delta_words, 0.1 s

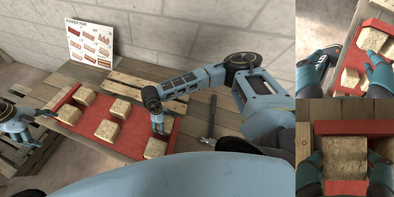R 80 541 193, 32 94 -12, -36 0 -93, 83, tips 19 -50 131, 19 50 131, -19 50 131, -19 -50 131. L -420 427 130, 0 100 0, 4 0 100, 103, tips 19 59 131, 19 -59 131, -19 -59 131, -19 59 131. Base. Head -13 57. Camera 584, 0 84 54, 100 0 0

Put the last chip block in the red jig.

R left 1 down 3 away 1 tipaway 0 close 15t500514500i500477499m500476499r500524499 L right 0 close 1t500501500i500500500m500499500r500500500 B500500500
